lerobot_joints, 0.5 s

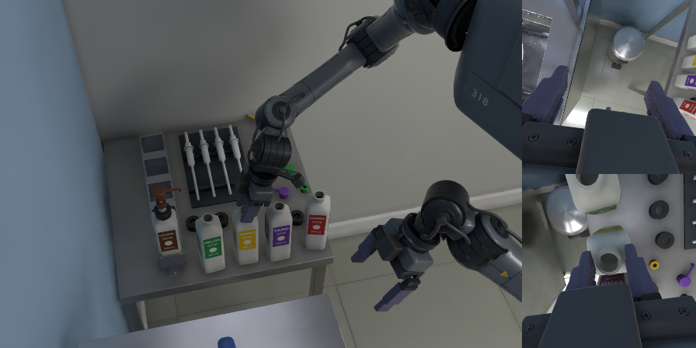R joints -19 34 2 104 -46 -58 82, 357 -397 959, 27 -12 -96, -39 -92 0, 38. L joints 12 19 -57 132 -1 -100 45, 349 -3 1185, 47 -15 -87, -30 -96 0, 94. Torso joints 686. Base. Camera 864 371 2243, -36 -51 -78, -81 58 0
{"right_j1.pos": -19.2, "right_j2.pos": 34.1, "right_j3.pos": 2.0, "right_j4.pos": 103.7, "right_j5.pos": -45.8, "right_j6.pos": -58.2, "right_j7.pos": 81.7, "right_grip.pos": 40, "left_j1.pos": 11.8, "left_j2.pos": 18.5, "left_j3.pos": -57.2, "left_j4.pos": 131.6, "left_j5.pos": -1.1, "left_j6.pos": -100.0, "left_j7.pos": 44.7, "left_grip.pos": 100, "t1.pos": 685.7, "forward.pos": 0.0, "left.pos": 0.0, "turn_left.pos": 0.0}

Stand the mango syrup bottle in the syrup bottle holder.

{"right_j1.pos": -19.5, "right_j2.pos": 33.4, "right_j3.pos": 4.8, "right_j4.pos": 105.5, "right_j5.pos": -50.5, "right_j6.pos": -59.2, "right_j7.pos": 84.0, "right_grip.pos": 0, "left_j1.pos": 11.8, "left_j2.pos": 18.5, "left_j3.pos": -57.2, "left_j4.pos": 131.6, "left_j5.pos": -1.1, "left_j6.pos": -100.0, "left_j7.pos": 44.7, "left_grip.pos": 100, "t1.pos": 685.8, "forward.pos": 0.1, "left.pos": 0.2, "turn_left.pos": 0.0}
